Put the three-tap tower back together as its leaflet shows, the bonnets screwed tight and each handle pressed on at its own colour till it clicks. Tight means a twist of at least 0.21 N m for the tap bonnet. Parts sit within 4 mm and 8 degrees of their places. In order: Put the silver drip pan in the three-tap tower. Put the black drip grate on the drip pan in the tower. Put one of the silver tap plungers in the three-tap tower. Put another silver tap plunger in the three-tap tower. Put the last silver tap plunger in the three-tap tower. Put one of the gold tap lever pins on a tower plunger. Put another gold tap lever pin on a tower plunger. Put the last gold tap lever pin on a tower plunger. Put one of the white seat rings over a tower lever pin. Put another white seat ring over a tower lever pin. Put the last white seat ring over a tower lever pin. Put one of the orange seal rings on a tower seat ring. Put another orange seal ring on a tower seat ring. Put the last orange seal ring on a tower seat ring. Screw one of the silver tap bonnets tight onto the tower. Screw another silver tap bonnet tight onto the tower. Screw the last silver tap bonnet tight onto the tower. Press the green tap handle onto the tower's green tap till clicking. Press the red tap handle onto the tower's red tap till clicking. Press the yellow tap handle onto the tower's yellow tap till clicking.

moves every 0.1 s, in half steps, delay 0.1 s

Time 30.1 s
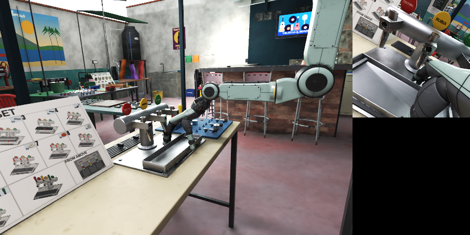C515 R499585456491598485412499547112t520490649i527622650m505622650r484622645e612520422

R510484501505500510500
R516482498505500510500
R523486492505500508500
R531488487503500506500
R537488486
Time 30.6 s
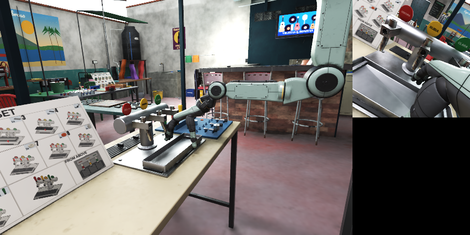C515 R502581456483598489412490547112t520491649i527622650m505622650r484622645e620520419

R543486486500502498500
R543474486497502494500
R539460486493502491500
R531452487492500485500
R523450486490498481500
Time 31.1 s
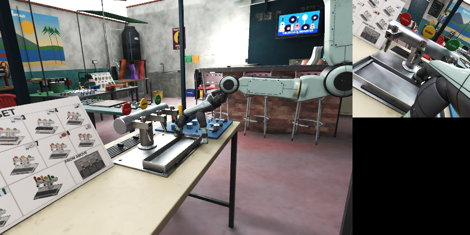C515 R514575452485598488413493549112t520491649i527622650m505622650r484622645e630519415

R511456485490498483500
R505468485490498485500
R501484492
R500494498498498496500
hold
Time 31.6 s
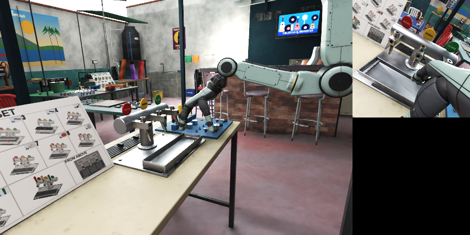C515 R518565448498598481412507548112t520491649i527622650m505622650r484622645e626520417

R500500500
hold
B500500503
B500500508
B500500514
B500500519
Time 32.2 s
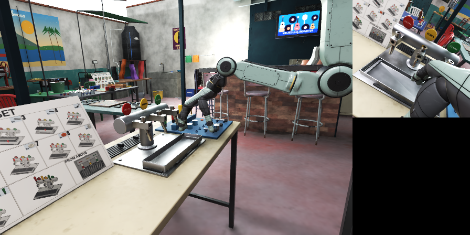C515 R517565447499598480412508546112t520491649i527622650m505622650r484622645e626520417

B500500525
R500500498 B500500530
B500500535
B500500540
B500500545
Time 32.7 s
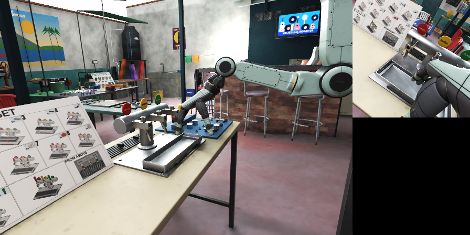C515 R514565435501598480407508537112t520491649i527622650m505622650r484622645e625520416

B500500549
B500500552
B500500555
B500500559
R500500498 B500500562
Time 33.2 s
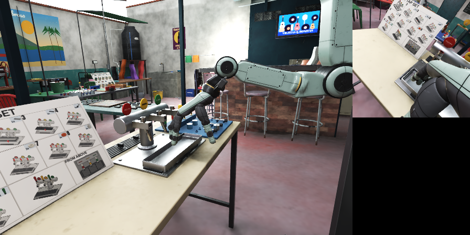C515 R511565412505598481402508519112t520491649i527622650m505622650r484622645e624520414

B500500564
B500500566
B500500568
B500500569
B500500570
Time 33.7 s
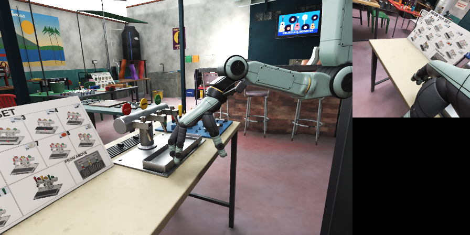C515 R515565382509598483401508494112t520491649i527622650m505622650r484622645e623520412

B500500570
B500500569
B500500568
B500500567
B500500566
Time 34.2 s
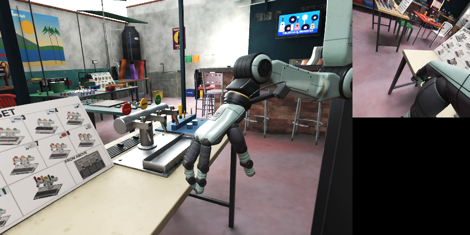C515 R526565351513598486406508468112t520491649i527622650m505622650r484622645e623520409

B500500563
B500500560
B500500558
B500500555
B500500551
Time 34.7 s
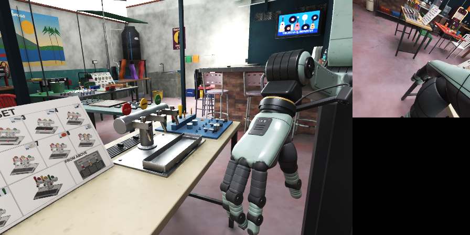C515 R543565327516598489416508447112t520491649i527622650m505622650r484622645e624520406

B500500546
B500500542
B500500538
R498500502 B500500533
B500500527
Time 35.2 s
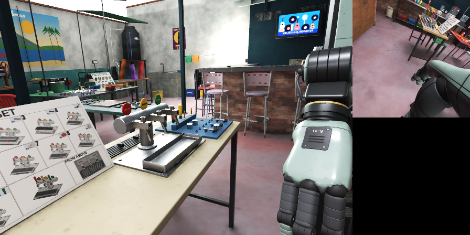C515 R559565313518598492426508433112t520491649i527622650m505622650r484622645e624520405

B500500522
B500500517
B500500511
B500500506
R498498500 B502500502
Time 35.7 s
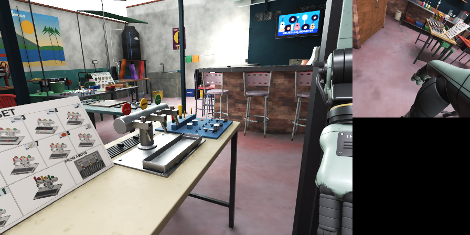C515 R567565308519598494432508427112t520491649i527622650m505622650r484622645e625520404

B508500500
B516500499
B525500499
B532500499
B539500499
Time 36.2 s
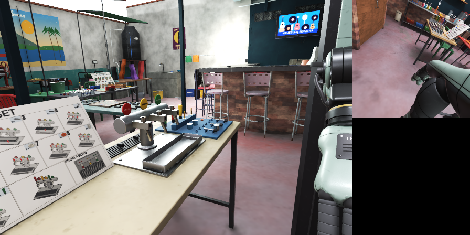C515 R562564303518598494432508427112t520491649i527622650m505622650r484622645e620520400

B545500499
B550500499
B554500499
B558500499
B561500499
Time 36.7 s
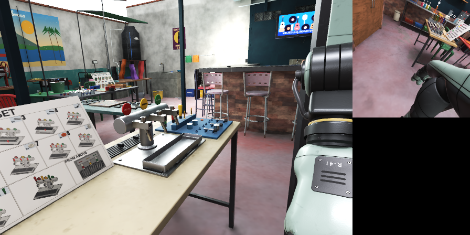C515 R543565286518598494432508427112t520491649i527622650m505622650r484622645e601520382

B563500500
B562500500
B561500499
B559500499
B556500499
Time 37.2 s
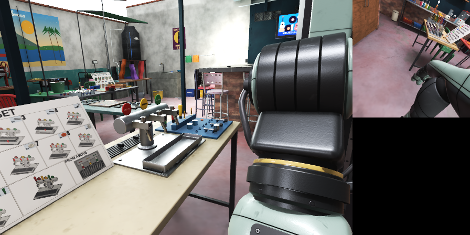C515 R517565263519598494432508427112t520491649i527622650m505622650r484622645e576520360

B552500499
B547500499
R502500502 B542500500
B535500500
B527500500
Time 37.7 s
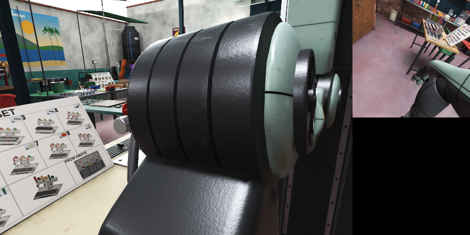C515 R497565245519598494432509428112t520491649i527622650m505622650r484622645e556520341

B519500500
B512500500
B504500499
B500500495
B499500487
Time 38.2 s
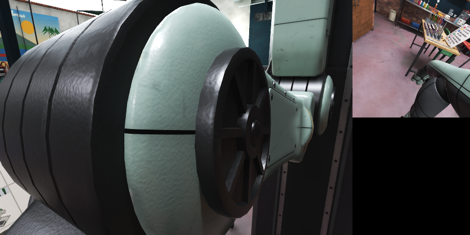C515 R490565239519598494431509428112t520491649i527622650m505622650r484622645e549520335

B500500478
B500500470
R496500500 B500500463
B500500457
B500500450
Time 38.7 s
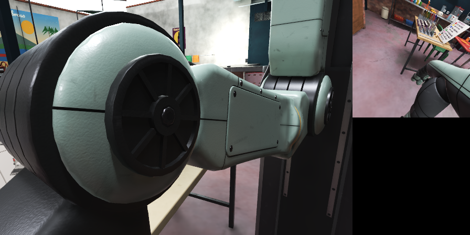C515 R481565246518598492425508434112t520491649i527622650m505622650r484622645e549520336

B500500445
B500500441
B500500438
R500500500500502500500 B500500435
B500500434
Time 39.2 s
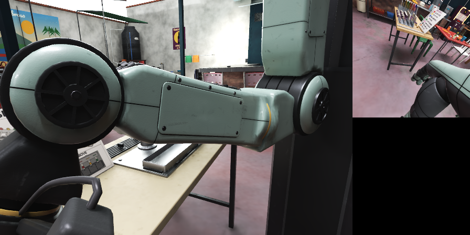C515 R463565264516598488413508452112t520491649i527622650m505622650r484622645e548520338

B500500434
B500500435
B500500437
B500500440
B500500444
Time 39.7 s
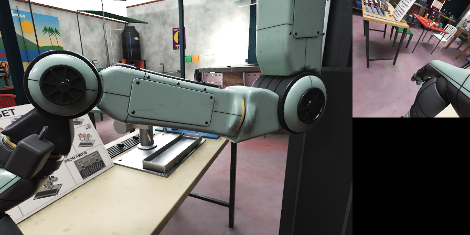C515 R447565290512598485403508476112t520491649i527622650m505622650r484622645e547520340

B500500449
B500500454
B500500460
B500500468
B500500476
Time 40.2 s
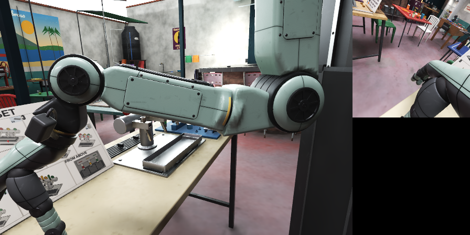C515 R439565312509598483401508494112t520491649i527622650m505622650r484622645e548520342

R500500498 B500500484
B500500491
R500500498
hold
hold
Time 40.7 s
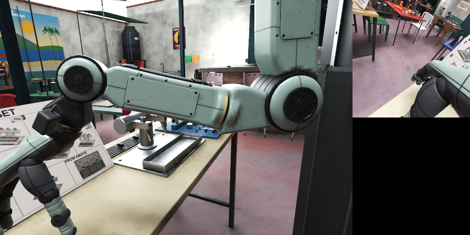C515 R438565319508598482400508500112t520491649i527622650m505622650r484622645e548520343

hold
R500506500
R500520500e500518500
R500536500e500536500
R500544500e500544500
R500542500e500542500
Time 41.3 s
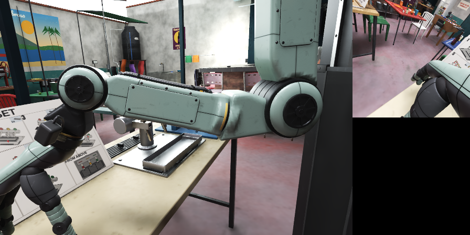C515 R438569318508598482400508500112t520491649i527622650m505622650r484622645e548524343

R500536500e500542500
R500522500e500530500
R500506502
hold
hold
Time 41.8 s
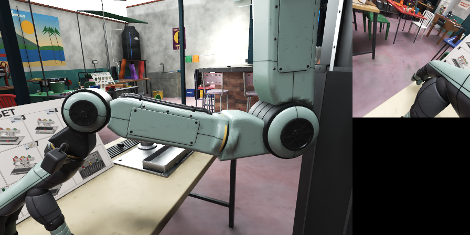C515 R438577319508598482400508500112t520491649i527622650m505622650r484622645e548532343

hold
hold
R500486522500508500500t500496499i500504499m500504500r500504500
R500468544500516500500t500493497i500507497m500507498r500508498
R502454564502522500500t500490495i500510495m500510496r500510496
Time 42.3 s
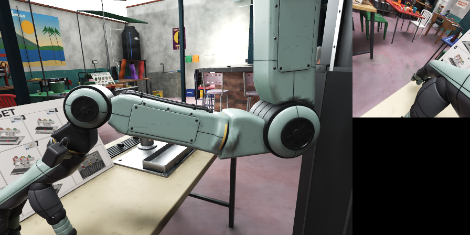C515 R438575322507598482400508504115t520488648i527623650m505625650r484625645e548532343

R504446576502526500500t500490494i500514493m500510494r500510494
R502442582502530500500t500492496m500508496r500507495
R500440584502530500500i501512494
R501440586504530500500i501509495
R501440586504530500500
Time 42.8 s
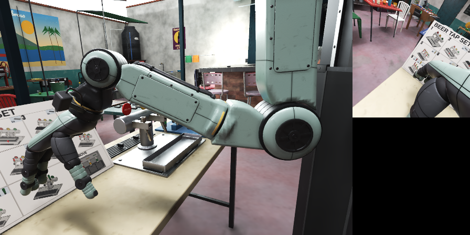C515 R438560343502598481405508529115t520476643i527634645m505637644r484637639e548532341

R502438586502530500500t500500498
R502438586504530500500
R501438586504532500500
R501438586502532500500
R501442586504530500500
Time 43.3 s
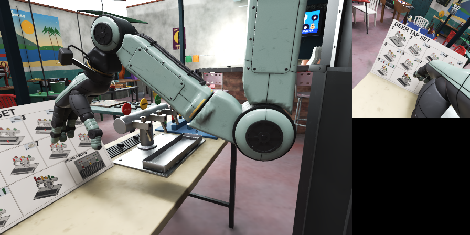C515 R438543367496598483417506556115t520476641i527636645m505637644r484637639e538533342

R501448588504530500500
R499456593504534500500
R500466597504534500500
R498476599504534500500
R498482601504536500500
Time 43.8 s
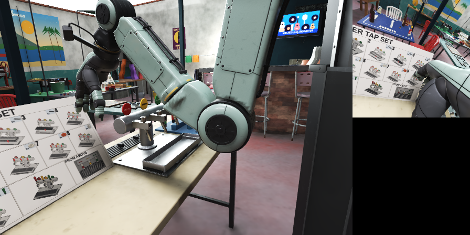C515 R438531392491599487438505578115t520476641i527636645m505637644r484637639e524531349

R498486603504538500500
R498486603504536500500
R498488603506536499500
R498494603506538499500
R498504601506536499500
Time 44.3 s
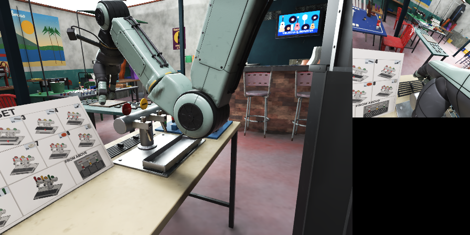C515 R438528420487599493469503595115t520476641i527636645m505637644r484637639e513528359

R498512599504536500500
R496524599504536500500
R496532599506536499500
R498538597506536499500
R498538597504536500500
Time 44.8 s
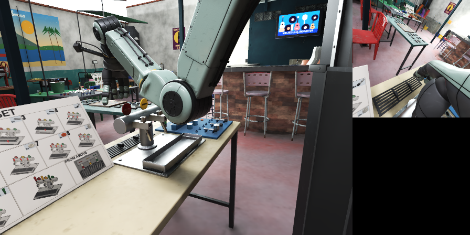C515 R437532445487599498499501600115t520476641i527636645m505637644r484637639e505523369

R498538597504536500500
R496538597504536498500
R497536593504534498500
R497532587506532499500
R497528575506528499500
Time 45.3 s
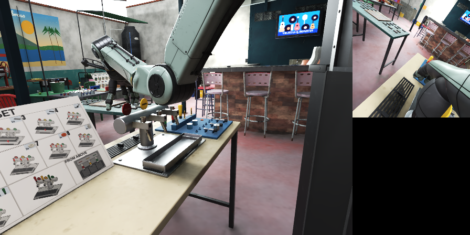C515 R437544474489599504534499594115t520476641i527636645m505637644r484637639e496514382

R498522560504522500500
R498514536502512500500
R497504512502504500500
hold
hold
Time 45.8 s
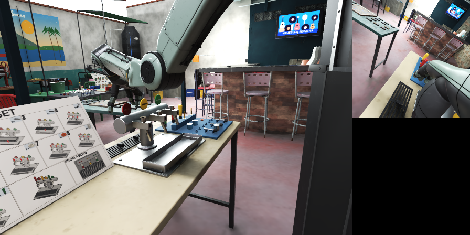C515 R436548485491599507547498588115t520476641i527636645m505637644r484637639e491506391

hold
hold
hold
R498502500
hold
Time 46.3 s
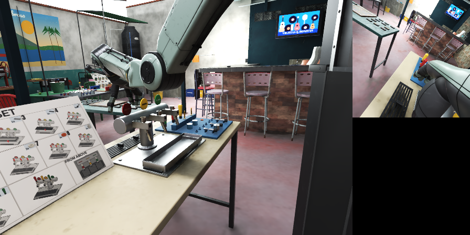C515 R436548485490599508547498588115t520476641i527636645m505637644r484637639e491507391

hold
hold
R502522500
R504548498500502500500
R508568495
R506578495
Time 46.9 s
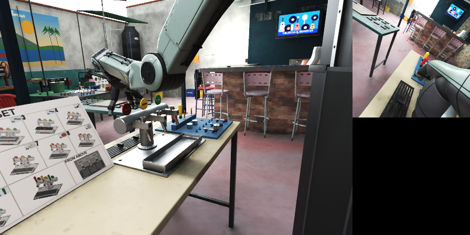C515 R437553485491599508547498588115t520476641i527636645m505637644r484637639e491507390

R506582495
R506576497
R504568498500502502500
R502556498
R502540498
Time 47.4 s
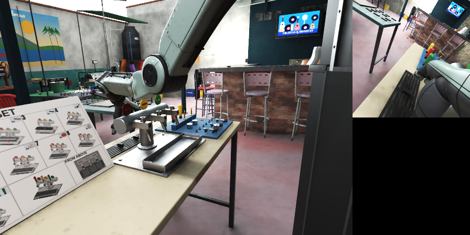C515 R438574484491599507548498588115t520476641i527636645m505637644r484637639e492508389

R502528500
R500514500
R500504500
hold
hold
hold
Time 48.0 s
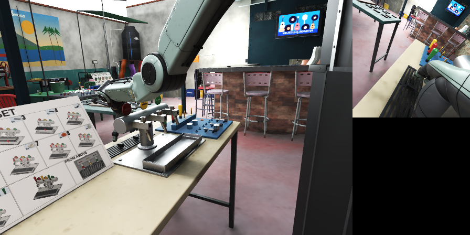C515 R438581484490599508548498588115t520476641i527636645m505637644r484637639e491507390

hold
R500498500
hold
hold
R502500500
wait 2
R500504500
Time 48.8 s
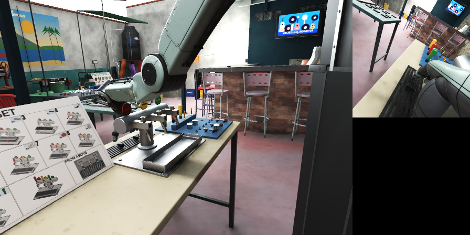C515 R438581484490599508548498588115t520476641i527636645m505637644r484637639e492508390

R500508500502500498500
R500510500
R498512498
R498512498
R500512498
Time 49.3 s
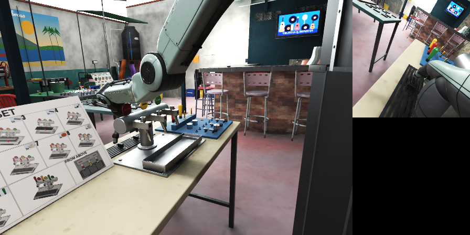C515 R438584484491599508548497588115t520476641i527636645m505637644r484637639e491507390

R502510500
R500510500
R500510500
R500510500
R500510500
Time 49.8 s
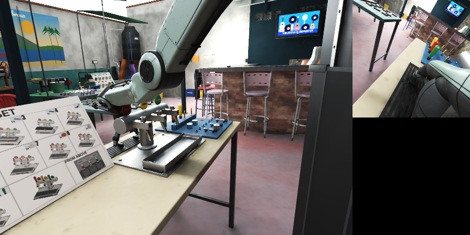C515 R438587484491599508548497588115t520476641i527636645m505637644r484637639e490506391

R500508500
hold
hold
Ri500500499m500498501r500501500
Rt499503502i500486505m500495502r500497502
Rt499506505i500486505m500492505r500494504
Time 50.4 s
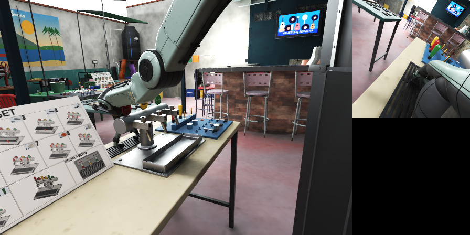C515 R438588484491599508548497588115t520476641i527635645m505637644r484637638e489505392

Rt500509506i500494502m500490505r500491506
Rt500509505i500505499m500489504r500490505
Rt501512503i500499500m500498500r500489503
Rt500524504i500486503m500497499
Rt500537504i499472505m500491500
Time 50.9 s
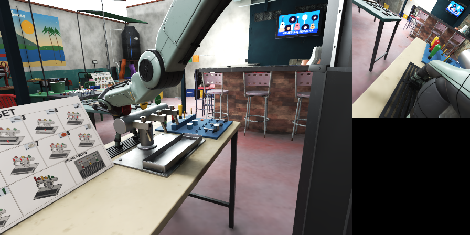C515 R438588484491599508548497588115t519484646i527624649m505624650r484624645e490505392

Rt501540504i499469505m500490501
Rt501537504i499472504m500484501
Rt501534506i499472502m500487502r500496500
Rt500526506i500477502m500490501r500492500
Rt500522505i500482501m500494500
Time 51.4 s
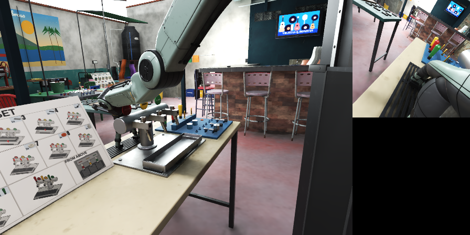C515 R438588484491599509548497588115t519485647i527621650m505622650r484620646e490505392

Rt500528506i500479501m500494500
R500498500t501539507i499474502m500491501
R500488500t501537506i499475502m500492501
R500476500t501535506i499478502
R500464500t501532506
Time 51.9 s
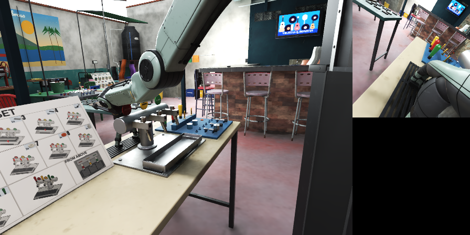C515 R438587484491599507548498588115t519484646i527619649m505621649r484613646e490506392

R500462500
R500464500i499475502
R500474500
hold
hold
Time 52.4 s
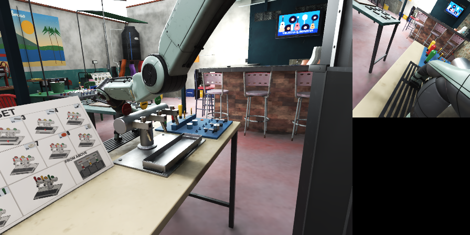C515 R438578484491599509548497588115t519484647i527620649m505621650r484613646e492508389

hold
R500494500
R504470498
R508442497t501530506
R510416497
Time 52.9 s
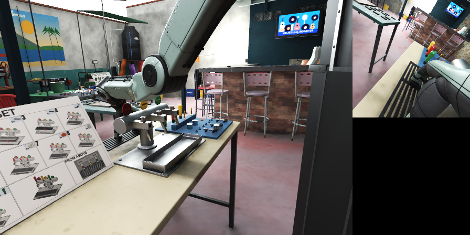C515 R439576484491599508548497588115t519484647i527620649m505621650r484613646e492509389

R514402495498500500500
R514392495
R514390495t500529506i500478502m500493500
R514390497t500528506m500494501
R516392494
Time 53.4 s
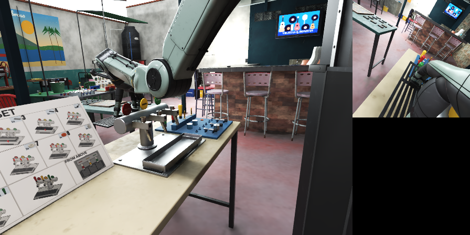C515 R441552482490599508548497588115t519483646i527619649m505620650r484613646e495511388

R523400492498500500500t501527506
R533412487i499476502
R554438479
R573464471500500502500
R591486465
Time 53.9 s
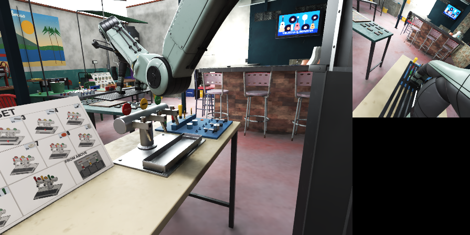C515 R450525479490599508548498588115t519483646i528619649m506620650r484613646e496510389

R599498460500500502500
R604502458
R606504457500500502500
R604504458
R604504458498500502500
